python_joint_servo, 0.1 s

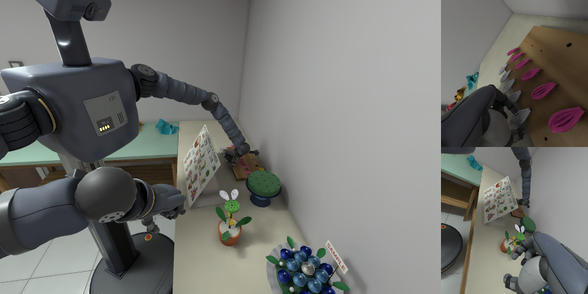R joints 87 62 -84 112 115 -65 -45, 440 -179 404, 0 0 -100, 0 100 0, 17, tips 15 24 124, 16 69 125, 6 43 74, -10 40 66, -21 39 60. L joints 59 50 -116 52 81 -74 133, 366 561 38, -22 -11 -97, 56 -83 -3, 13, tips 15 -26 124, 15 -66 125, 7 -43 71, -9 -40 63, -22 -40 57. Torso joints 870. Base. Camera 664 -408 802, -30 79 -53, 92 38 5
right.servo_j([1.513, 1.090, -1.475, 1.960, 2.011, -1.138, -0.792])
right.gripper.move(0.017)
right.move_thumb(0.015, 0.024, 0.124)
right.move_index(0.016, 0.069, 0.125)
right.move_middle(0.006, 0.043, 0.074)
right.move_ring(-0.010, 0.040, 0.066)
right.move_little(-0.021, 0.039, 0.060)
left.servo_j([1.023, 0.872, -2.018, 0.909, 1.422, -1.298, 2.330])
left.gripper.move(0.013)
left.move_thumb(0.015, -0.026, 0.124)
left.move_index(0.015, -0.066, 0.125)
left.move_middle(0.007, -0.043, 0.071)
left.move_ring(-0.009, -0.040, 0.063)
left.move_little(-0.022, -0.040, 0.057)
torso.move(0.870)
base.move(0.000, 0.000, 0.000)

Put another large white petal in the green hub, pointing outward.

right.servo_j([1.514, 1.090, -1.474, 1.960, 2.011, -1.139, -0.791])
right.move_index(0.015, 0.069, 0.125)
right.move_middle(0.006, 0.044, 0.074)
left.servo_j([1.062, 0.899, -2.042, 0.961, 1.421, -1.311, 2.346])
left.gripper.move(0.000)
left.move_thumb(0.015, -0.030, 0.123)
left.move_index(0.015, -0.063, 0.125)
left.move_middle(0.007, -0.043, 0.070)
left.move_ring(-0.010, -0.040, 0.064)
left.move_little(-0.021, -0.040, 0.058)
